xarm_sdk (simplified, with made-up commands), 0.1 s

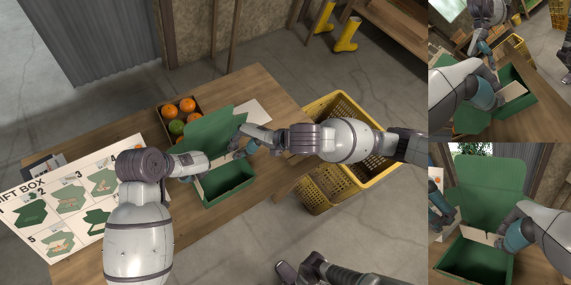R 574 -15 148, 13 46 -88, 98 -21 4, 0, tips 21 47 153, 29 66 154, 5 64 154. L 586 153 176, 6 -7 -100, 19 98 -5, 0, tips 21 -50 152, 29 -66 154, 6 -70 153. Base. Camera 353 322 910, 34 -35 -87, -66 -75 5
right.set_servo_cartesian([573.5, -14.8, 148.3, 177.6, -28.6, 79.0])
right.set_gripper_position(0)
right.move_thumb(21.3, 47.0, 153.1)
right.move_index(29.0, 66.1, 153.8)
right.move_middle(5.3, 64.3, 153.9)
left.set_servo_cartesian([585.9, 152.5, 176.0, -176.9, 4.1, 169.5])
left.set_gripper_position(0)
left.move_thumb(21.5, -49.5, 152.2)
left.move_index(29.2, -66.4, 154.2)
left.move_middle(6.4, -70.3, 152.6)
base.move(0.0, 0.0, 0.0)

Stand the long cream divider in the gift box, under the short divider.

right.set_servo_cartesian([576.1, 1.3, 135.7, 177.4, -28.8, 79.0])
right.move_thumb(22.4, 61.7, 148.0)
right.move_index(29.1, 57.6, 150.3)
right.move_middle(6.1, 58.7, 151.8)
left.set_servo_cartesian([585.9, 152.2, 176.1, -176.8, 4.2, 169.5])
left.set_gripper_position(4)
left.move_thumb(27.5, -66.6, 146.2)
left.move_index(28.9, -52.4, 148.5)
left.move_middle(5.8, -67.0, 151.6)
